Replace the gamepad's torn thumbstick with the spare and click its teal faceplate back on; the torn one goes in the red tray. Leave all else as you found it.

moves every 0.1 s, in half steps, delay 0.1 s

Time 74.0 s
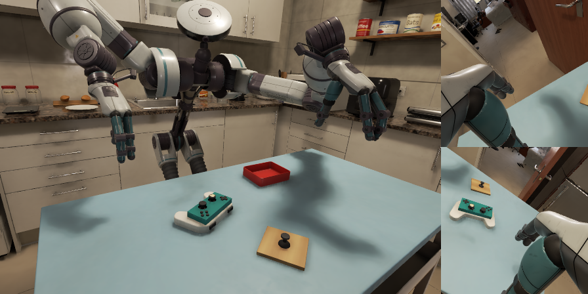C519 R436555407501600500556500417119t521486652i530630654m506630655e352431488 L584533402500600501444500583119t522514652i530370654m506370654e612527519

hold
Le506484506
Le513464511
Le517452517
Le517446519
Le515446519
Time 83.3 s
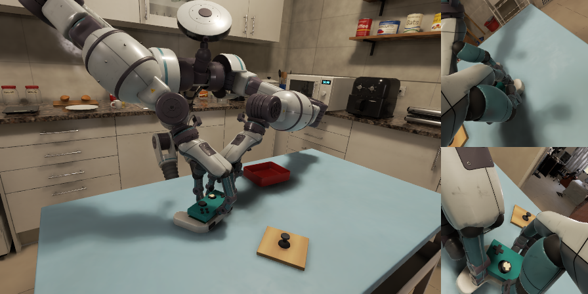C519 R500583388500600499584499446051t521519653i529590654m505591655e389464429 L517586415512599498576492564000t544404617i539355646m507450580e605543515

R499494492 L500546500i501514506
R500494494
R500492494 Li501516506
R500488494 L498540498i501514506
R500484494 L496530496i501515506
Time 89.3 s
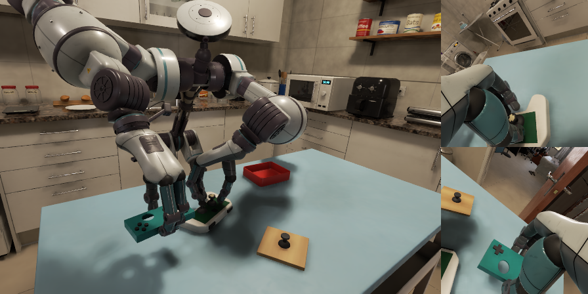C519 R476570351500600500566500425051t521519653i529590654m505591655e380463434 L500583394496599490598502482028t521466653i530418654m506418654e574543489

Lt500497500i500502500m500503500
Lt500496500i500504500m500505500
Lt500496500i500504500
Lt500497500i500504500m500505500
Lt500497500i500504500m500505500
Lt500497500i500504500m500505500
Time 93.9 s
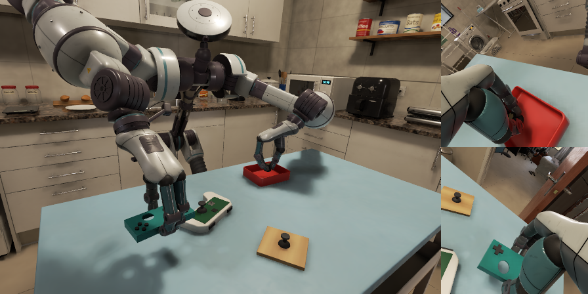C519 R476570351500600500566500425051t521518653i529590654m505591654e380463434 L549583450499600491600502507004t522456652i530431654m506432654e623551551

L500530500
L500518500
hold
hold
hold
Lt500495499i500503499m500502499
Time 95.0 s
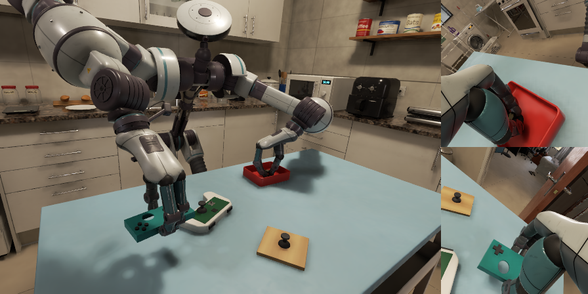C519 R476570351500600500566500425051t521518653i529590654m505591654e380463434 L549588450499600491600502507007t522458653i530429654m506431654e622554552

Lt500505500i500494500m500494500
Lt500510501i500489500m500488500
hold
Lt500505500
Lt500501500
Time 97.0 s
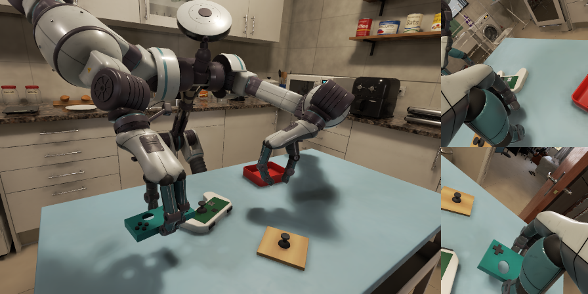C519 R476570351500600500566500425051t521518653i529590654m505591654e380463434 L546572399499600492598503518028t522466653i530418654m506418655e600540509

L492500386496492498500e422468421
L490502388496492498500e412464420
L490502394496492498500
L491504408498494496500
L494506420498494496500e401446437
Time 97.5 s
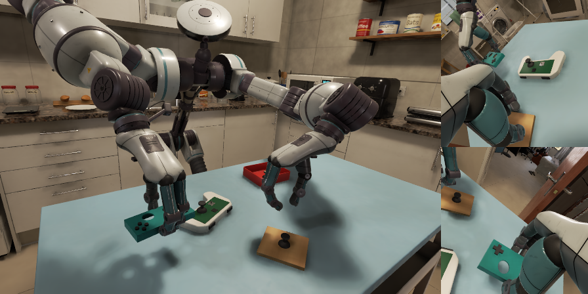C519 R476570351500600500566500425051t521518653i529590654m505591654e380463434 L544572372499600491597503524028t522466653i530418654m506418655e581532491

L496516438e412450452
L499528458496496496500e431468463
L500526478
L503510490
L504502498
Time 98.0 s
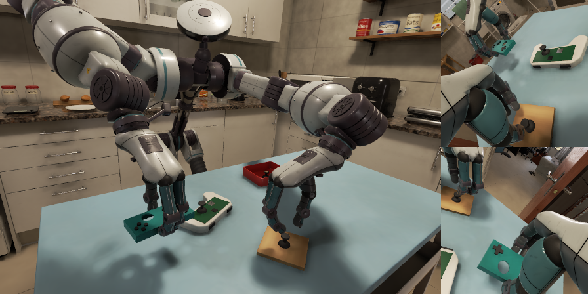C519 R476570351500600500566500425051t521518653i529590654m505591654e380463434 L543577360500600490596502527028t522466653i530418654m506418655e559522478

hold
hold
L496510502
L494522506e523510510
L498532506e521514513
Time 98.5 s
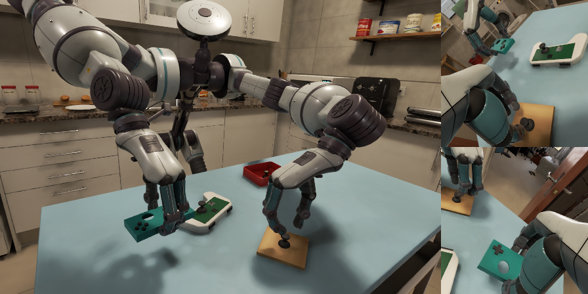C519 R476570351500600500566500425051t521518653i529590654m505591654e380463434 L542578361501599490596502527028t522466653i530418654m506418655e560523479

L500534506e513516507
L498534502
L498528500
L498518500
L500506500
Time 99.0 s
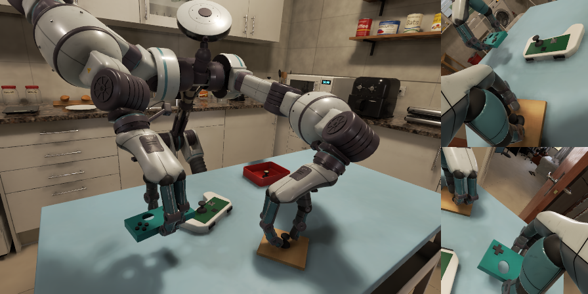C519 R476570351500600500566500425051t521518653i529590654m505591654e380463434 L542587362501599490596502527028t522466653i530418654m506418655e562527480

hold
hold
Lm500501500
Lt500496500i500504500m500505500
hold
Lt500496500i500504500m500505500
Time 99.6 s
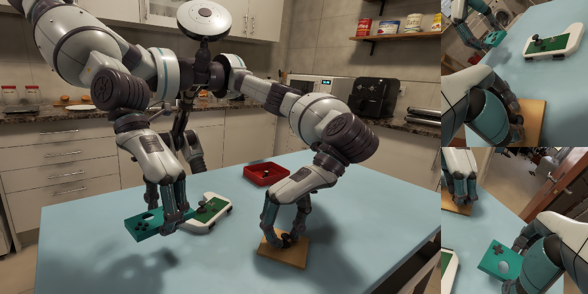C519 R476570351500600500566500425051t521518653i529590654m505591654e380463434 L542587362501599490596502527024t522464653i530419654m506421655e562527480

Lt500496500i500504500m500505500
Li500504500m500505500
Lt500497500i500504500m500505500
Lt500496500i500505500m500505500
Lm500506500
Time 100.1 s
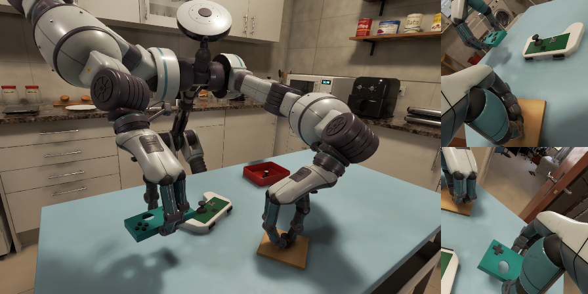C519 R476570351500600500566500425051t521518653i529590654m505591654e380463434 L542587362501599490596502527013t522460653i530425654m506427655e562527480

Lt499496500i500505500m500506500
Lt499501500i500505500m500501499
Lt499499500i500501500m500502499
Lt500494498i500502499m500503498
Lt501489497i500503498m500505498
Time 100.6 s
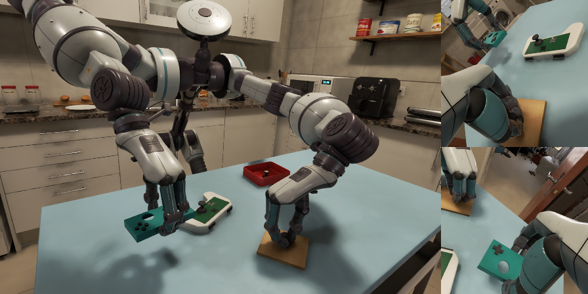C519 R476570351500600500566500425051t521518653i529590654m505591654e380463434 L542587362501599490596502527007t521458654i530430655m506431655e562527480

Lt501489497i500505498
Lm501505498
Lt500493498
hold
hold
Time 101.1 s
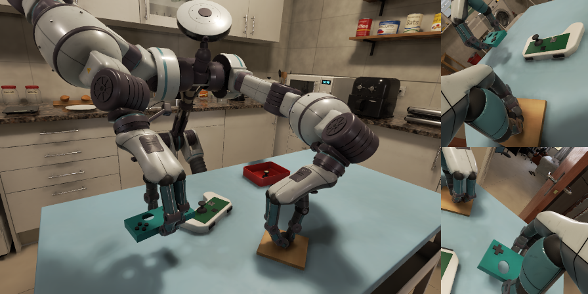C519 R476570351500600500566500425051t521518653i529590654m505591654e380463434 L542587362501599490596502527004t522455653i530430654m506432655e562527480

L500480500i499504499
L496460502
L483440515500506500500
L466434531500512500500e547466519
L445446546500518500500e554470522
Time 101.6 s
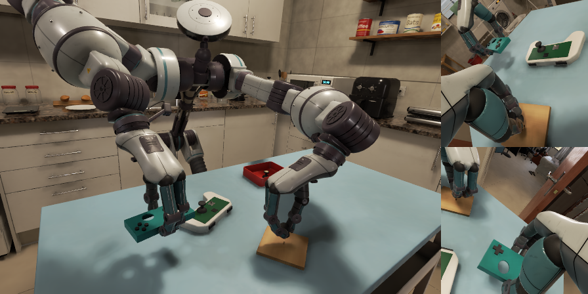C519 R476570351500600500566500425051t521518653i529590654m505591654e380463434 L541579363501599490597502525004t522456653i530430654m506432655e565524481

L428466559500522502500t500491498i500505498e550492522
L419488566502526502500t500490497i500506498m500506498
L419494566502526502500
L417500566502528502500
L419502566502528502500t500490497e509514507
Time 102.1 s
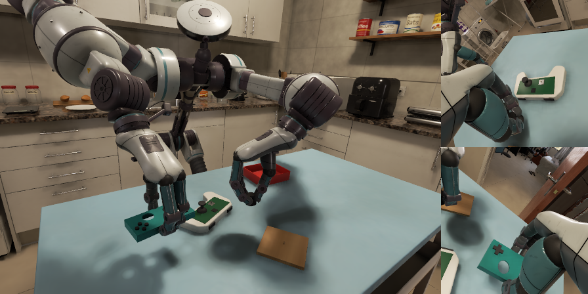C519 R476570351500600500566500425051t521518653i529590654m505591654e380463434 L522571378499599489600501505003t522455653i530431654m505432655e577522487

L420504564502526502500m501505497e504510504
L426510559502524502500e500510502
L445524544502518502500
L470530524502510502500
L487524509
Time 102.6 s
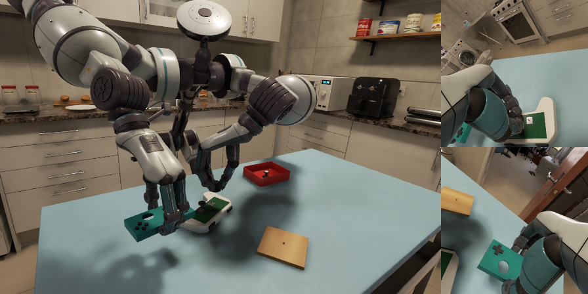C519 R476569351500600500566500425051t521518653i529590654m505591654e380463434 L502573393497599490599501483003t522455653i530431654m506432655e579525488

L496510502t499494498i500504498m500505498
hold
hold
Lm501504498
L500504500
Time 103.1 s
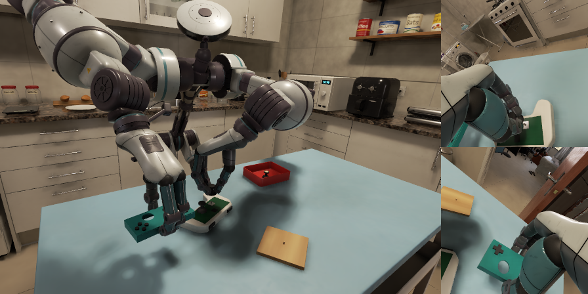C519 R476570351500600500566500425051t521518653i529590654m505591654e380463434 L501576394496599491598502482004t522456653i530431654m505433655e578528488

L500510500
L500512500
L498512500
L498512500
L500512500
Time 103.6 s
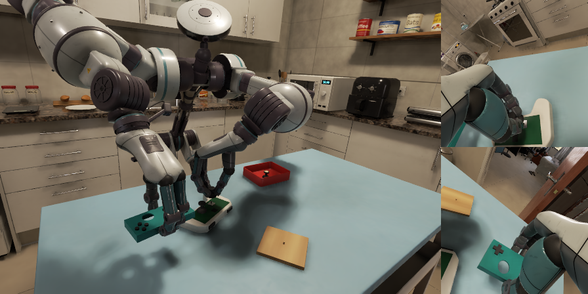C519 R476570351500600500566500425051t521518653i529590654m505591654e380463434 L500579394496599491598502482004t522456653i530431654m506432655e578529489

L500512500
L500512500
L500510500
L500510500
L500512500
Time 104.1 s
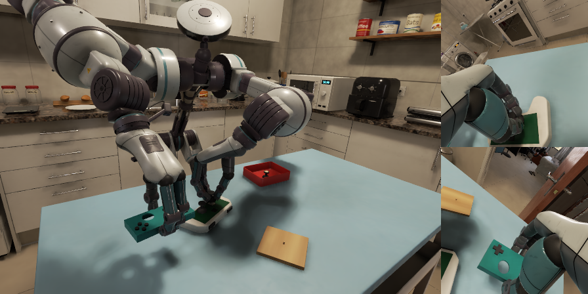C519 R476570351500600500566500425051t521518653i529590654m505591654e380463434 L500582394496599491598502482004t522456653i530431654m506432655e578531489

L500512500
L500512500
L500510500
L500500500t499491498m500505498
hold
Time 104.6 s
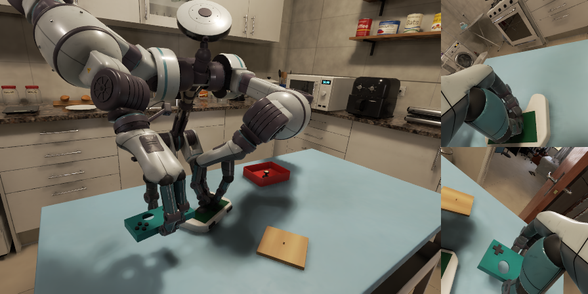C519 R476569351500600500566500425051t521518653i529590654m505591654e380463434 L500584395496599490598502482004t522456653i530431654m506432655e578532489

Lt500491497
hold
hold
hold
Lt499494498i499503499m501504498
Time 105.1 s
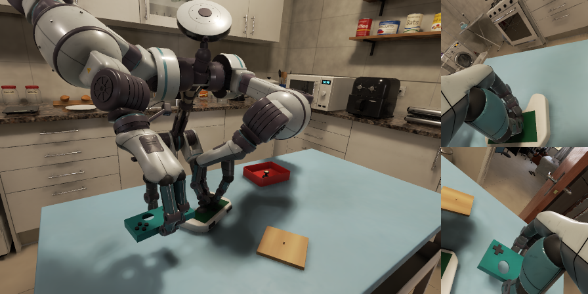C519 R476570351500600500566500425051t521518653i529590654m505591654e380463434 L500583395496599491598502482003t522455653i530430654m505432655e578532489

Lt500498500i500501500m500501500
Lt500501500i500499500m500499500
hold
Lt500501500i500499500m500499500
Li500498500m500499500
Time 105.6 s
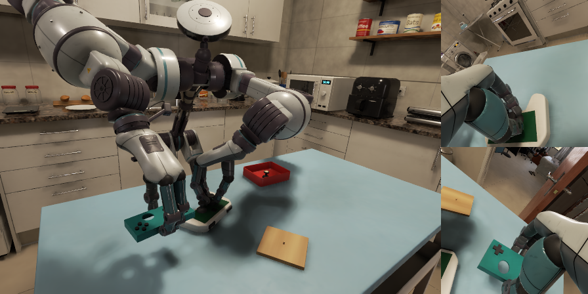C519 R476570351500600500566500425051t521518653i529590654m505591654e380463434 L500584395496599491598502482006t522457653i530429654m505431655e578532489

Lt500503500i500496500m500496500
Lt500508500i500491500m500490499
Lt499512500i500490500m500487499
Lt499507500
Lt499502500i500497501m501495500
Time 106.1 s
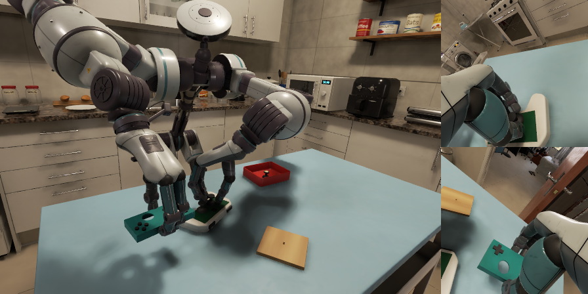C519 R476570351500600500566500425051t521518653i529590654m505591654e380463434 L500584394496599491598502482022t522464653i530421654m505422654e577532489

hold
R502496502 L500494500
R507484512500498500500 L500476500
R518472527500494500500 L502454500
R536478556500486500500 L509430507e512462501
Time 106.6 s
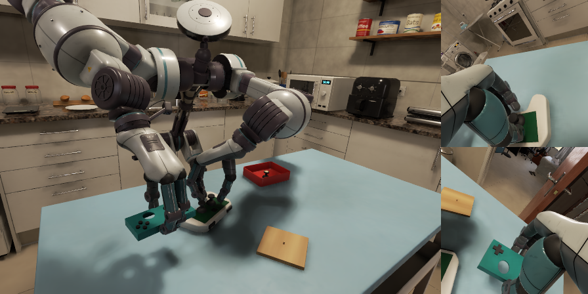C519 R477568352500600500567500425051t521518653i529590654m505591654e380462434 L500582394496599491598502482028t521466653i530418655m506417654e578532489

R552492580500480500500 L521416517e525454508
R561498590500478500500 L542418529e542460521
R563500592502478500500 L563436542e559470536
R563508590502478500500 L578456551e567482545
R556516580502480500500 L582472554e570492553
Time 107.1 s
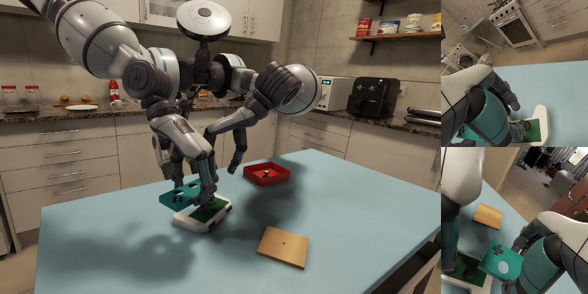C519 R491566375500600499580500439051t521518653i529590654m505591654e383456436 L511561402496599490598502482028t521466653i530418655m506417654e591521496

R538528555502486500500 L584486556e568500557
R518536531502492500500 L580494552e560506556
R507526512 L563500542e545506545
L544502529
L521502517
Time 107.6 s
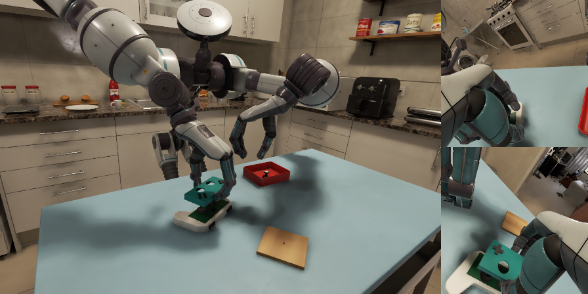C519 R499572385499600500585500447051t521518653i529590654m505591654e388455434 L529557414496599490598502482028t521466653i530418655m506417654e604521509

hold
hold
R500500500
hold
Ri500475494m501484495
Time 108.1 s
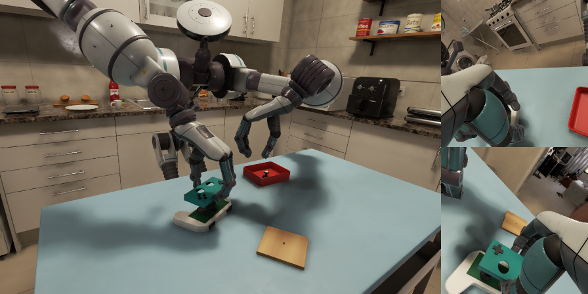C519 R498572385500600500585500447051t521518653i529590654m505591654e387456434 L532558416496599490598502482028t521466653i530418655m506417654e606522511

R502510504
R505528508
R505540512
R505542512
R505536510
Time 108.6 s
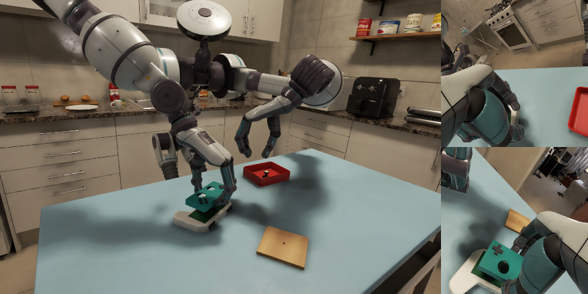C519 R499577387500600500585500447051t521518653i529590655m506591654e390457433 L532558416496599491598502482028t521466653i530418655m506417654e606522511

R502526504
R498520502
R498518500t504541490
R500514500
hold
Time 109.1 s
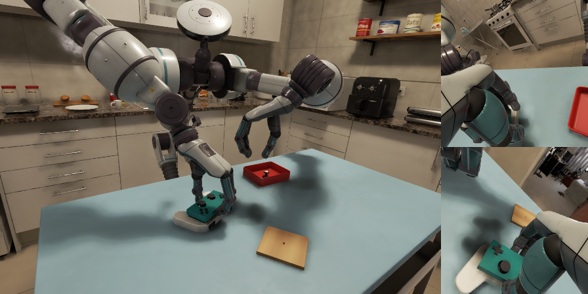C519 R500584388500600500585500447051t521518653i529590655m506591654e391461430 L532558416496599491598502482028t521466653i530418655m506417654e606522511

hold
R500512500
R500520500
R500528500
R498536500i500474492m500486496
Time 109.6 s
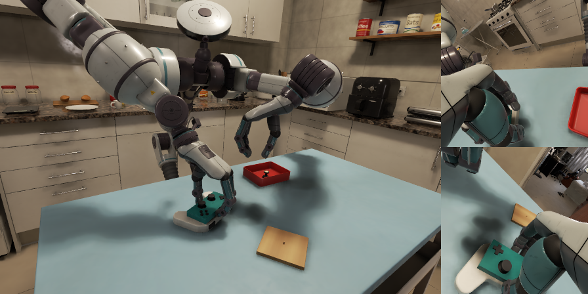C519 R500585388500600500585500447051t521518653i529590655m506590654e391463429 L532557417496599490598502482028t521466653i530418655m506417654e606522511

R498538500
R498540500
hold
hold
R496524500
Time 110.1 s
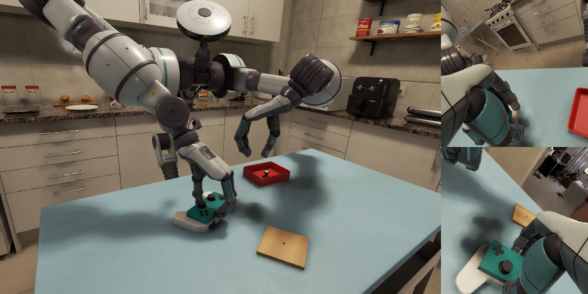C519 R500585388500600499585499447051t520517653i529588654m505589653e391464428 L532557417496599490598502482028t521466653i530418655m506417654e606522511

R496512500
R498502500
R498494500
R498490500500500500500
R500490500
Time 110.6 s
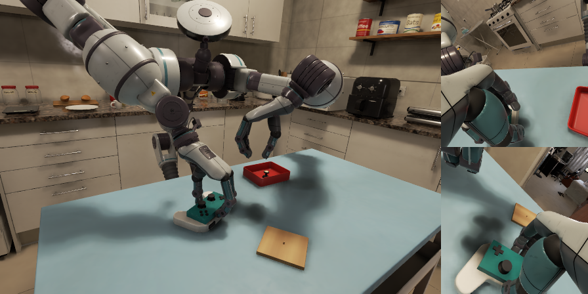C519 R500585388500600500585500447051t520517653i529588654m505589654e391463429 L532558416496599491598502482028t521466653i530418655m506417654e606522511

hold
hold
hold
hold
R500498502
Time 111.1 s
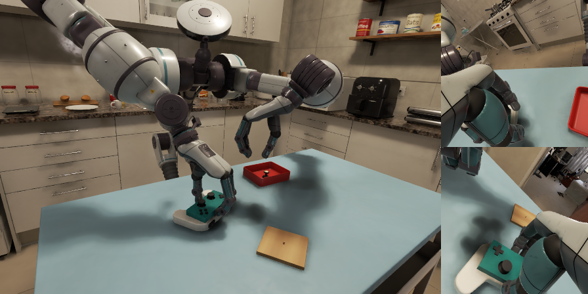C519 R500584388500600500585500447051t520517653i529588654m505589654e390462430 L532558416496599491598502482028t521466653i530418655m506417654e606522511

hold
hold
hold
R500504500t502522497i500487497m501493498
R500508500t499500500i500499500m500499500
Rt500499500i500501500m500501500
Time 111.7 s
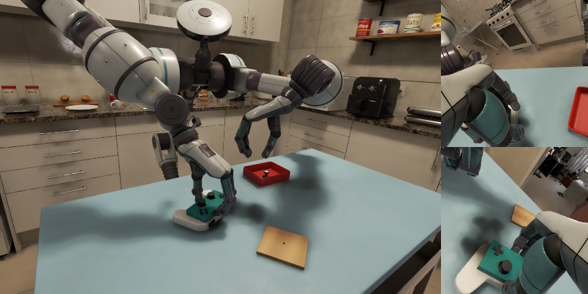C519 R500584388500600500585500447052t520517653i529588654m505589654e390462430 L532558416496599491598502482028t521466653i530418655m506417654e606522511

hold
Rt500501500i500501500m500501500
Rt500500499i500501500m500501500
Rt500497500i500505500m500505500
Rt501496500i500511500m500511500
Rt501494500i500513500m500512500
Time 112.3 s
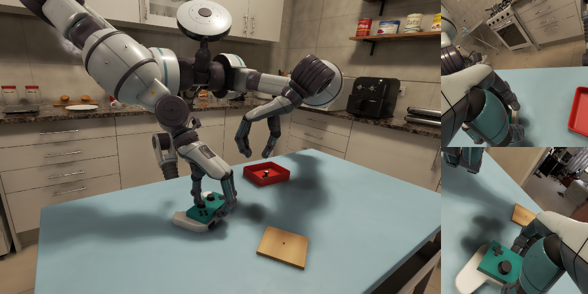C519 R500585388500600500585500447061t520512653i529593654m505594654e390463429 L532558416496599491598502482028t521466653i530418655m506417654e606522511

Rt501494500i501512500m500512500
Rt501493500i501510500m500510500
R500498500t500497500
R500482500t500499500
R500464500e507462518
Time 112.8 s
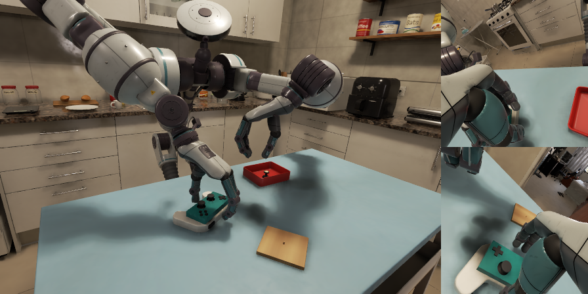C519 R500583388500600500585500447085t521505653i530610654m505610654e390461430 L532558416496599491598502482028t521466653i530418655m506417654e606522511

R498440502e506446528
R496424504e492446535
R488414507500502500500
R473416512500504502500
R455422519500506502500
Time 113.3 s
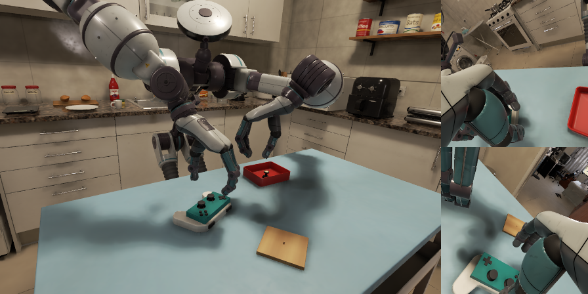C519 R497564390500600499584499446085t521505653i530610654m505611654e384450440 L532558416496599491598502482028t521466653i530418655m506417654e606522511

R442436528502508500500
R432454535502508500500
R428472535500508502500e426500553
R440488528500508502500
R457496521502506502500
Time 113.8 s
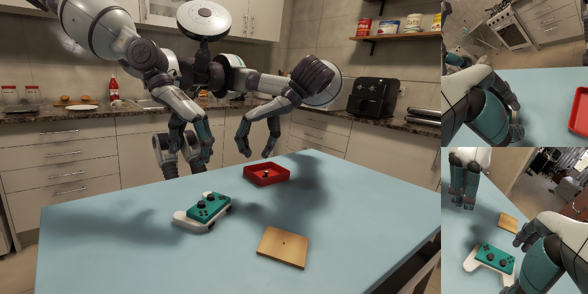C519 R481552397501600499580499440085t521505653i530610654m505611654e367449451 L532558416496599490598502482028t521466653i530418655m506417654e606522511

R479500510
R494502502
hold
hold
hold
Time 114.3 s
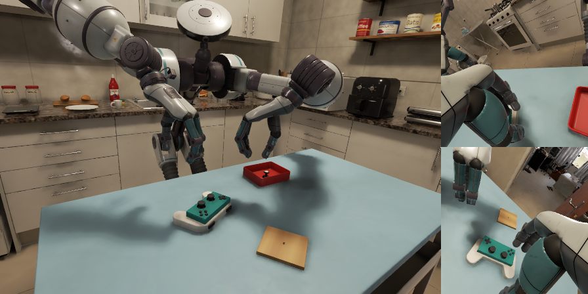C519 R478552399500600500579500439085t521505653i530610654m505611654e361450455 L532558416496599491598502482028t521466653i530418655m506417654e606522511

hold
hold
hold
hold
hold
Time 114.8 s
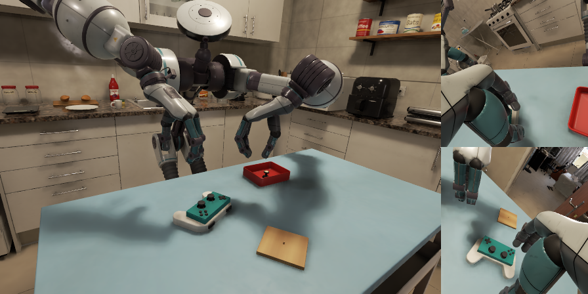C519 R477552399500600500579500439085t521505653i530610654m505611654e361450455 L532558416496599491598502482028t521466653i530418655m506417654e606522511

hold
hold
hold
hold
hold
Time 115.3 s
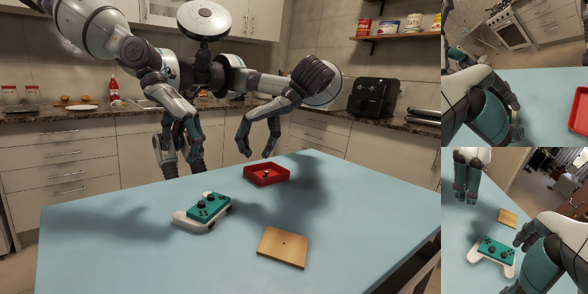C519 R478552399500600500579500439085t521505653i530610654m505611654e361450455 L532558416496599491598502482028t521466653i530418655m506417654e606522511

done
